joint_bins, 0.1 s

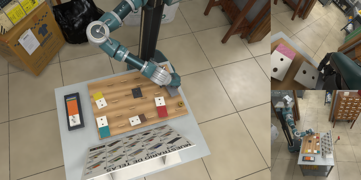R joints 48 74 -70 108 -73 52 116, 409 -233 32, -1 -1 -100, 14 99 -1, 28, tips 16 18 107, 16 77 108, 6 44 70, -10 40 62, -21 40 56. Torso joints 677. Base. Camera 694 -665 946, -35 25 -90, 53 85 3

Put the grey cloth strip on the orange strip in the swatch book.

129 129 129 130 128 130 130 34 128 128 128 128 128 128 128 128 127 128 128 127 128 127 127 128 128 128 128
